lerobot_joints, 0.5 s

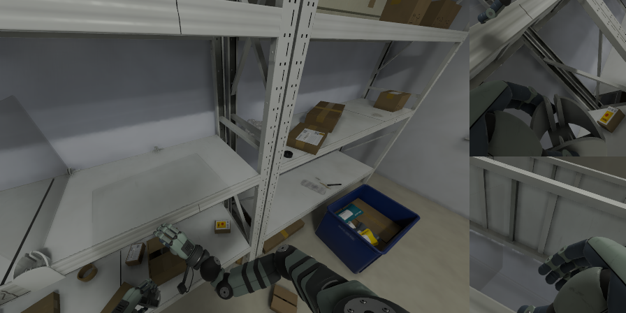R joints 41 16 81 84 -67 -15 -134, 476 98 1032, 71 70 -1, 0 1 100, 37, tips 13 14 105, 18 64 106, 3 63 106, -10 64 102. L joints 89 49 8 116 -57 14 -104, 387 181 848, 25 -36 -90, -76 51 -41, 44, tips 14 -11 104, 20 -69 106, 5 -66 105, -9 -36 47. Torso joints 802. Base. Head -22 36. Camera 135 -32 1552, 75 -30 -58, -37 -93 0
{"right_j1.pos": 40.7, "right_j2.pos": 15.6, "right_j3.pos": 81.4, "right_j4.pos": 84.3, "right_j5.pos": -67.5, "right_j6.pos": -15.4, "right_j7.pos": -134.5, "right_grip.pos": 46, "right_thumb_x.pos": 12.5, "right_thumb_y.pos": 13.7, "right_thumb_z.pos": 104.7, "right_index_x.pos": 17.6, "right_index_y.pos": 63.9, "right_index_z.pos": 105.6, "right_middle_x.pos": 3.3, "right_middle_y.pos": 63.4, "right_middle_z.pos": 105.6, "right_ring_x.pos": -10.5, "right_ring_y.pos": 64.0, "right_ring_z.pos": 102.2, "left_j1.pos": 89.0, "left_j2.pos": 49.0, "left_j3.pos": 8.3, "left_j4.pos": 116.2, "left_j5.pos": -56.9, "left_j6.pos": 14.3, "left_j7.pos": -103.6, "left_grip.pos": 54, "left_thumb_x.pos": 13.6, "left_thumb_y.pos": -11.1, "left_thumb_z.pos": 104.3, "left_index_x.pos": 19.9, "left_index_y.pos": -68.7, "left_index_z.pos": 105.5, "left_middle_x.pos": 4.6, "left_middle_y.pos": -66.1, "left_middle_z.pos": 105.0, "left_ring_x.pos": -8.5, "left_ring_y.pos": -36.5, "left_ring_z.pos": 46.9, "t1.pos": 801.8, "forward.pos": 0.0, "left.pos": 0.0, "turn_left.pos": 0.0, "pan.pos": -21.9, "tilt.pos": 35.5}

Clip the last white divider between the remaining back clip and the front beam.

{"right_j1.pos": 42.4, "right_j2.pos": 10.7, "right_j3.pos": 84.5, "right_j4.pos": 74.2, "right_j5.pos": -65.5, "right_j6.pos": -16.1, "right_j7.pos": -128.6, "right_grip.pos": 23, "right_thumb_x.pos": 12.6, "right_thumb_y.pos": 22.7, "right_thumb_z.pos": 104.7, "right_index_x.pos": 17.6, "right_index_y.pos": 52.7, "right_index_z.pos": 105.6, "right_middle_x.pos": 3.4, "right_middle_y.pos": 52.3, "right_middle_z.pos": 105.7, "right_ring_x.pos": -10.4, "right_ring_y.pos": 54.6, "right_ring_z.pos": 102.2, "left_j1.pos": 89.0, "left_j2.pos": 49.0, "left_j3.pos": 8.3, "left_j4.pos": 116.3, "left_j5.pos": -56.9, "left_j6.pos": 14.3, "left_j7.pos": -103.7, "left_grip.pos": 36, "left_thumb_x.pos": 15.8, "left_thumb_y.pos": -47.2, "left_thumb_z.pos": 93.3, "left_index_x.pos": 18.1, "left_index_y.pos": -51.2, "left_index_z.pos": 102.6, "left_middle_x.pos": 4.7, "left_middle_y.pos": -48.5, "left_middle_z.pos": 100.0, "left_ring_x.pos": -8.5, "left_ring_y.pos": -36.6, "left_ring_z.pos": 46.9, "t1.pos": 801.8, "forward.pos": 0.0, "left.pos": -0.1, "turn_left.pos": 0.0, "pan.pos": -21.8, "tilt.pos": 35.5}
